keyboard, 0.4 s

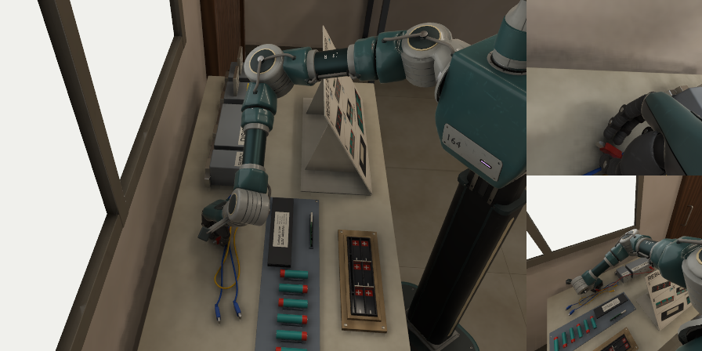R -104 992 767, 0 100 0, -64 0 77, 18, tips 15 30 124, 23 63 125, 6 63 125, -10 40 66, -21 39 60. Base. Camera 1012, 0 71 70, 100 -1 0

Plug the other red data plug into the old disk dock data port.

> f2 x6 thumb 0 4 0 index 0 -5 0 middle 0 -5 0
